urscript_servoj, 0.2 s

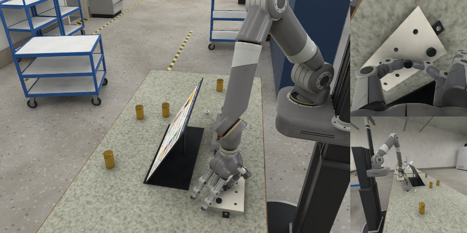R joints -38 37 18 124 -36 27 23, 312 354 26, 0 0 -100, 64 77 1, 18, tips 0 -23 158, 30 117 164, 0 18 160, -30 119 162. Torso joints 857. Base. Camera 232 1167 854, 26 -80 -54, -95 -30 -2
servoj([-0.6674, 0.6426, 0.3191, 2.1626, -0.6236, 0.4649, 0.3992])
rq_move(226)
set_thumb([0.000, -0.023, 0.158])
set_index([0.030, 0.117, 0.164])
set_middle([0.000, 0.018, 0.160])
set_ring([-0.030, 0.119, 0.162])
set_torso([0.857])
set_base([0.000, 0.000, 0.0000])

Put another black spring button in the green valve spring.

servoj([-0.6524, 0.6207, 0.3341, 2.1698, -0.6167, 0.4831, 0.3822])
rq_move(251)
set_thumb([0.000, -0.018, 0.156])
set_index([0.030, 0.110, 0.169])
set_middle([0.000, 0.012, 0.157])
set_ring([-0.030, 0.111, 0.168])
set_base([0.000, 0.000, -0.0001])
